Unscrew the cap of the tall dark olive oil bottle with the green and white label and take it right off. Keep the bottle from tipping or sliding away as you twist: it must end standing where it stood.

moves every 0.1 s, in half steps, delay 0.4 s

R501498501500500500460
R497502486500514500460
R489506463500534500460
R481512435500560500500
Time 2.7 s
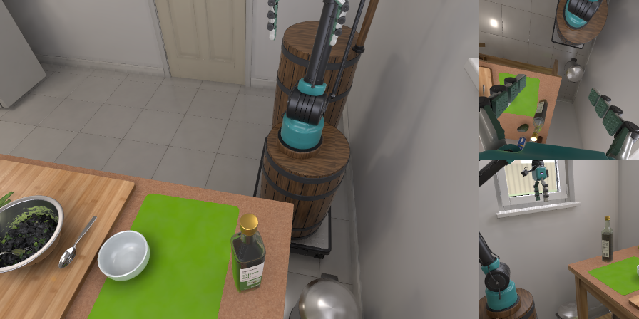C549 R532569397500600500598500481116

R473518409500584500460
R469522396500598500460
R468522392499602501460
R469522391499602501473
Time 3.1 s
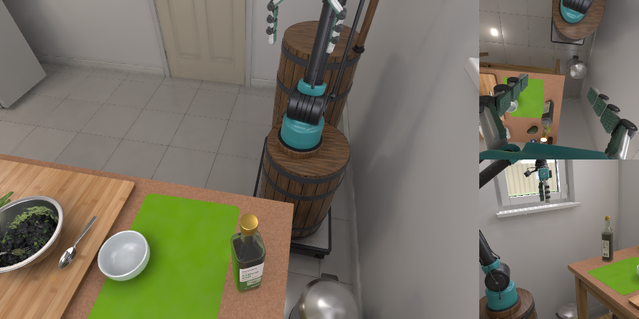C549 R531571392500600500593500463107

R469522391497602500500
R468522392497602500500
R468520392499602501500
R469520391499602501500
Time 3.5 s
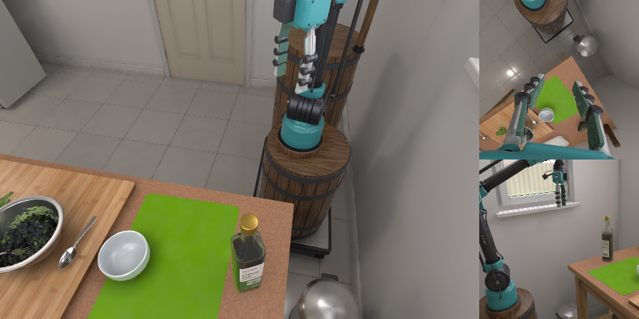C549 R523576369500600501544501410050

R471522392497600500500
R469522393497600500500
R469522393499602501500
R471520398499598501500
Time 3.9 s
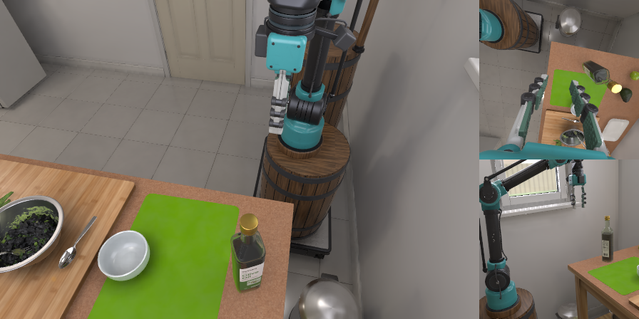C549 R516581345500600501468501405046

R473518403499592501500
R479514420497576500500
R484512443497556500500
R491506467499536501500
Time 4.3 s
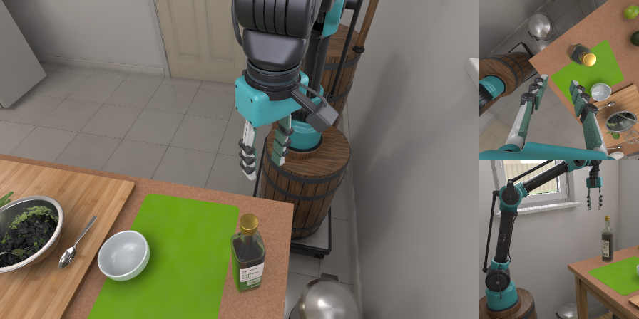C549 R507587318500600501407501462046

R496500484499518501500
R500496494
hold
hold
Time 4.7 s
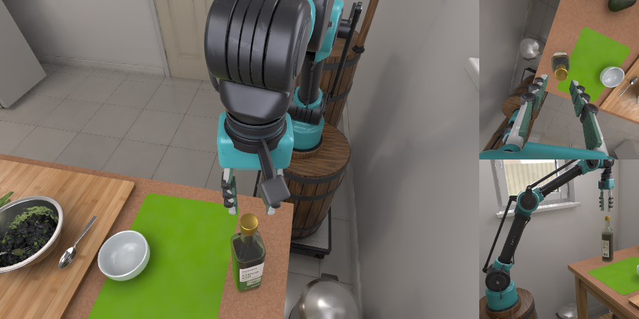C549 R503590305500600501400500504046

R501496504500500500500
hold
R501502504
R501520507
R501538510
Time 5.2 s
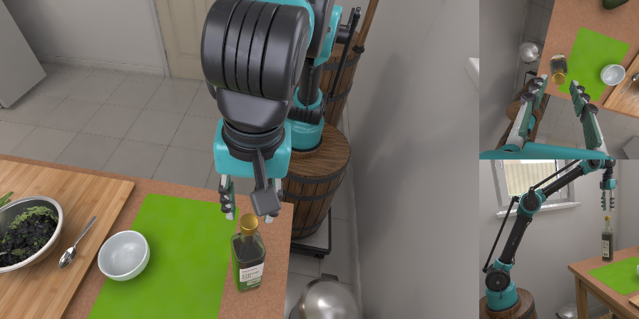C549 R503590303500600500400500509046

R501548507
R501550504
R501542501
R501528501
